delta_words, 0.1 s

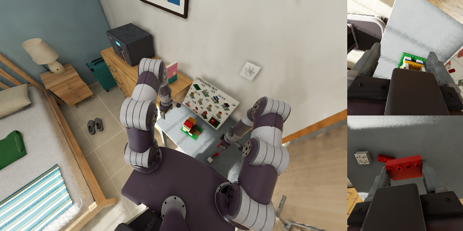R 359 836 268, 1 100 -1, 65 0 76, 63. L -50 732 486, 0 100 1, 51 -1 86, 94. Base. Camera 936, 0 85 53, 100 0 0

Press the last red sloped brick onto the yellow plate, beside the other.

R left 14 up 8 away 19 ccw 25 tipleft 1 close 10 L tipaway 0 B500500500
